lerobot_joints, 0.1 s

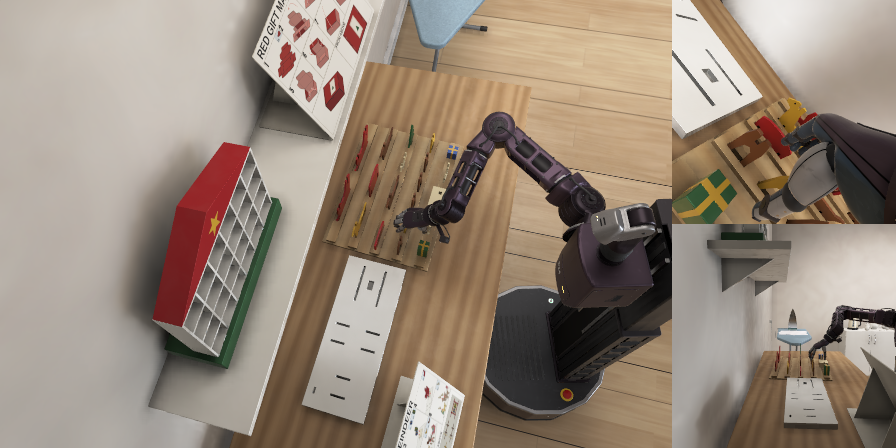R joints 102 56 -117 118 44 -67 83, 513 -220 111, 4 -10 -99, 99 -12 5, 69, tips 13 -1 105, 17 81 107, 3 82 105, -10 83 102, -24 83 89. Torso joints 652. Base. Camera 618 535 1794, 7 -42 -90, -100 1 -8
{"j1.pos": 101.6, "j2.pos": 55.7, "j3.pos": -117.3, "j4.pos": 118.1, "j5.pos": 44.5, "j6.pos": -66.6, "j7.pos": 82.7, "grip.pos": 86, "thumb_x.pos": 12.8, "thumb_y.pos": -0.7, "thumb_z.pos": 105.1, "index_x.pos": 17.4, "index_y.pos": 80.9, "index_z.pos": 106.7, "middle_x.pos": 3.2, "middle_y.pos": 81.6, "middle_z.pos": 105.0, "ring_x.pos": -10.5, "ring_y.pos": 82.9, "ring_z.pos": 102.5, "little_x.pos": -23.6, "little_y.pos": 82.6, "little_z.pos": 88.6, "t1.pos": 652.3, "forward.pos": 0.0, "left.pos": 0.0, "turn_left.pos": 0.0}

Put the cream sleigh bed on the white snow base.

{"j1.pos": 104.1, "j2.pos": 68.7, "j3.pos": -117.7, "j4.pos": 123.8, "j5.pos": 45.9, "j6.pos": -66.6, "j7.pos": 78.6, "grip.pos": 89, "thumb_x.pos": 13.0, "thumb_y.pos": -3.4, "thumb_z.pos": 104.8, "index_x.pos": 17.3, "index_y.pos": 83.6, "index_z.pos": 104.9, "middle_x.pos": 4.0, "middle_y.pos": 82.5, "middle_z.pos": 105.0, "ring_x.pos": -10.5, "ring_y.pos": 82.7, "ring_z.pos": 102.5, "little_x.pos": -23.5, "little_y.pos": 82.6, "little_z.pos": 89.1, "t1.pos": 652.9, "forward.pos": 0.0, "left.pos": 0.0, "turn_left.pos": 0.0}
